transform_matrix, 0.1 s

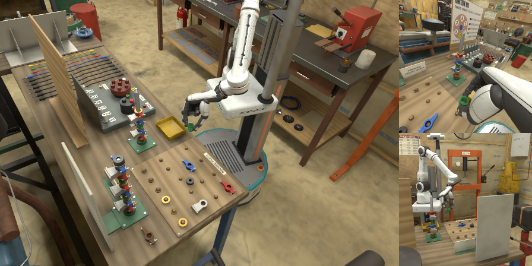R 422 292 153, 30 24 -92, 62 -79 0, 11, tips 21 45 176, 22 90 178, 10 64 90, -14 60 80, -31 59 72. Base. Camera 755 1105 983, -30 -64 -71, -93 35 8
matrix: 0.728 0.616 0.302 0.422 0.567 -0.788 0.241 0.292 0.386 -0.005 -0.922 0.153; gripper: 0.011; thumb: 0.021 0.045 0.176; index: 0.022 0.090 0.178; middle: 0.010 0.064 0.090; ring: -0.014 0.060 0.080; little: -0.031 0.059 0.072
base: 0.000 0.000 0.000

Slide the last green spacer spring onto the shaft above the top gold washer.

matrix: 0.715 0.629 0.305 0.439 0.580 -0.778 0.242 0.284 0.390 0.004 -0.921 0.206; gripper: 0.000; thumb: 0.022 0.051 0.175; index: 0.022 0.085 0.176; ring: -0.015 0.060 0.080; little: -0.030 0.059 0.073
